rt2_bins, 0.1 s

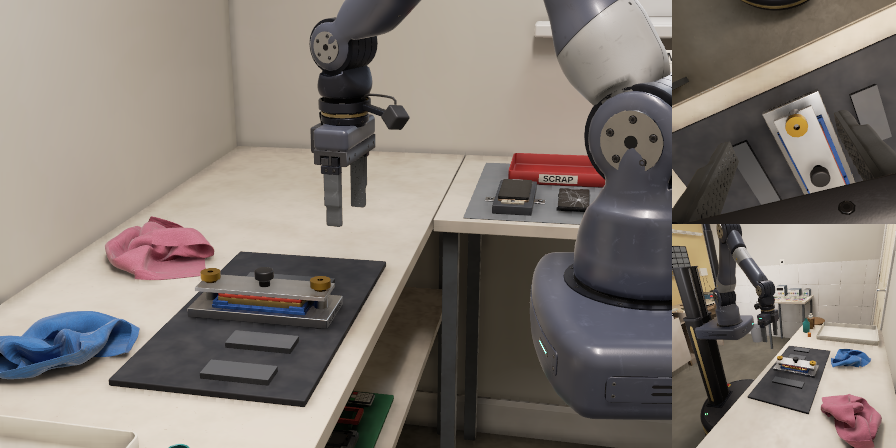R 401 -230 178, 0 -1 -100, 31 95 0, 80. Base. Camera 323 979 557, 7 -95 -32, -100 -7 -2

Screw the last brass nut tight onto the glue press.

0 128 128 128 128 128 128 70 128 128 128
